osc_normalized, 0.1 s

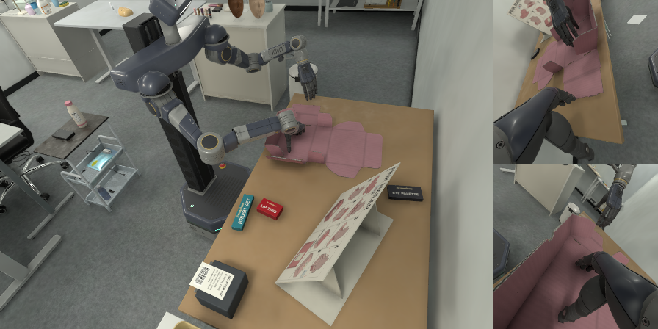R 513 44 796, 1 2 -100, -18 98 2, 96, tips 15 -9 124, 21 103 125, 4 103 126, -13 104 121, -28 102 103. L 444 391 827, 5 16 -99, -58 81 10, 96, tips 15 12 123, 21 -104 125, 4 -106 125, -12 -107 122, -28 -103 103. Base. Camera 906 -851 1694, -41 55 -72, 87 48 -13

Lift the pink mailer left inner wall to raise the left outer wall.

[0.000, 0.000, 0.000, 0.000, 0.000, 0.000, -1.00, 0.000, 0.000, 0.000, 0.000, 0.000, 0.000, 0.000, 0.000, 0.000, 0.000, 0.000, 0.000, 0.000, 0.000, 0.000, -0.022, 0.002, -0.049, 0.018, -0.010, -0.001, -1.00, 0.000, 0.000, 0.000, 0.000, 0.000, 0.000, 0.000, 0.000, 0.000, 0.000, 0.000, 0.000, 0.000, 0.000, 0.000, 0.000, 0.000, 0.000]
